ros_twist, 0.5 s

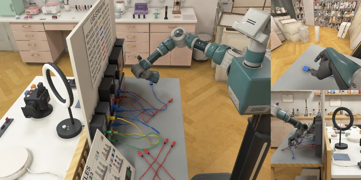R 450 -477 83, 3 -60 -80, -100 -6 1, 16, tips 15 25 124, 15 69 126, 7 44 74, -10 40 66, -22 39 59. Base. Camera 576 896 972, 0 -81 -58, -100 3 -3

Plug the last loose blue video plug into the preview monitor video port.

twist: {linear: {x: -0.002, y: -0.009, z: -0.025}, angular: {x: -0.01, y: 0.01, z: -0.03}}
gripper: {position: 0.016}
thumb: {thumb_x: 0.000, thumb_y: 0.000, thumb_z: 0.000}
index: {index_x: 0.000, index_y: 0.000, index_z: 0.000}
middle: {middle_x: 0.000, middle_y: 0.000, middle_z: 0.000}
ring: {ring_x: 0.000, ring_y: 0.000, ring_z: 0.000}
little: {little_x: 0.000, little_y: 0.000, little_z: 0.000}
cmd_vel: {linear: {x: 0.000, y: 0.000}, angular: {z: 0.000}}
